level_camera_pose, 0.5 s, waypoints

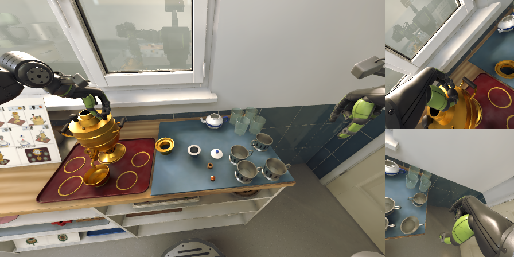R 407 242 278, 1 100 -1, 39 0 92, 38, tips 15 10 124, 15 84 125, 6 43 74, -10 40 66, -22 39 60. L -350 301 419, 0 100 0, -16 0 -99, 18, tips 19 -29 125, 25 -62 125, 6 -63 126, -9 -43 56, -22 -42 51. Base. Head -6 42. Camera 544, 0 67 74, 100 0 0
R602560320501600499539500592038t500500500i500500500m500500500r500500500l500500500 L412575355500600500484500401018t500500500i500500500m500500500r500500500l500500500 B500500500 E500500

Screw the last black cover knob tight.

R602560319500600500539501592038l501500500 L412575355500600500484500401003t499496498i499500499m500501499l501501500
